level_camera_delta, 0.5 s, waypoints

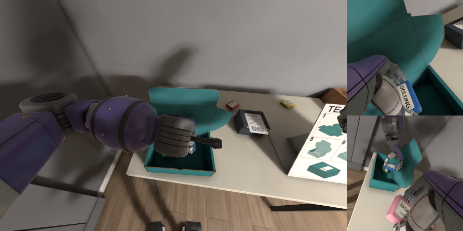R 389 197 120, 0 100 0, -87 0 50, 45, tips 15 15 124, 20 75 125, 4 75 126, -12 74 122. L 64 391 205, 19 98 -7, -11 -5 -99, 61, tips 15 -9 125, 20 -85 125, 4 -85 125, -12 -85 121. Base. Head 0 50. Camera 519, 0 77 64, 100 0 0

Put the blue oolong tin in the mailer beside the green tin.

R500499500500500500485t500519497i500491498m500494498r499499500 L517519499505495496485t500482499i501510499m500505499r500502501 B500500500
